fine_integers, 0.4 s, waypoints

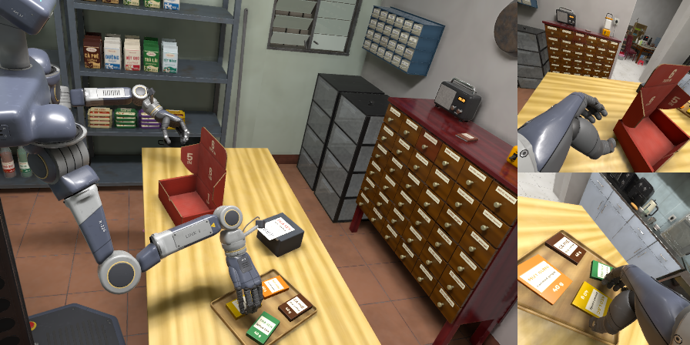R 485 -466 866, 0 0 -100, 11 -99 0, 66, tips 15 6 124, 21 87 125, 4 88 125, -12 88 122, -28 90 109. L 536 234 999, -10 -76 -64, -99 13 0, 45, tips 15 -17 124, 21 -76 125, 4 -77 125, -13 -77 122, -27 -79 109. Base. Camera 23 -1070 1727, 50 70 -51, 85 -50 15
48504,-46595,86572,-31339,-1719,66,6607,1526,644,12422,2090,8741,12541,423,8761,12516,-1218,8846,12153,-2761,8964,10909,53580,23419,99910,15705,-17954,7323,4456,1469,-1722,12409,2081,-7649,12521,406,-7707,12505,-1264,-7704,12160,-2732,-7908,10921,0,0,0

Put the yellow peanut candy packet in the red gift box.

48579,-46606,83929,-31353,-1727,14,6600,1538,613,12422,2088,8730,12612,420,8752,12514,-1221,8828,12153,-2711,8935,10905,53592,23421,99902,15701,-17947,7322,4486,1483,-1723,12409,2075,-7630,12517,410,-7711,12501,-1260,-7696,12156,-2737,-7921,10920,1,25,-2
